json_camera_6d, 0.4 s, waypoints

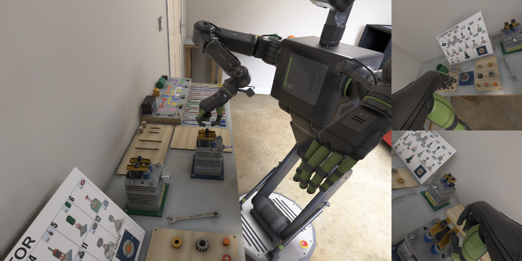R 45 -13 857, -16 89 43, -91 4 -41, 12, tips 17 28 106, 18 66 108, 6 44 74, -10 40 66, -22 39 59. L 253 78 450, -2 82 56, 90 -23 36, 96, tips 15 12 123, 21 -106 124, 4 -106 125, -13 -107 122, -28 -104 102. Base. Camera 652, 2 -83 -56
{"right": {"position": [0.045, -0.013, 0.857], "rotation": [0.384, 0.459, -0.801, -0.909, 0.038, -0.415], "gripper": 0.012, "thumb": [0.017, 0.028, 0.106], "index": [0.018, 0.066, 0.108], "middle": [0.006, 0.044, 0.074], "ring": [-0.010, 0.040, 0.066], "little": [-0.022, 0.039, 0.059]}, "left": {"position": [0.253, 0.078, 0.450], "rotation": [-0.429, -0.518, 0.741, 0.903, -0.227, 0.364], "gripper": 0.096, "thumb": [0.015, 0.012, 0.123], "index": [0.021, -0.106, 0.124], "middle": [0.004, -0.106, 0.125], "ring": [-0.013, -0.107, 0.122], "little": [-0.028, -0.104, 0.102]}, "base": [0.000, 0.000, 0.000]}

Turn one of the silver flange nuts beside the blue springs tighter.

{"right": {"position": [0.061, -0.002, 0.835], "rotation": [0.780, 0.488, -0.392, -0.558, 0.259, -0.788], "gripper": 0.012, "thumb": [0.017, 0.028, 0.106], "index": [0.019, 0.066, 0.108], "middle": [0.006, 0.044, 0.074], "ring": [-0.010, 0.040, 0.065], "little": [-0.022, 0.039, 0.059]}, "left": {"position": [0.253, 0.078, 0.451], "rotation": [-0.428, -0.517, 0.741, 0.903, -0.226, 0.365], "gripper": 0.096, "thumb": [0.015, 0.012, 0.123], "index": [0.021, -0.106, 0.124], "middle": [0.004, -0.106, 0.125], "ring": [-0.013, -0.107, 0.122], "little": [-0.028, -0.104, 0.102]}, "base": [0.000, 0.000, 0.000]}
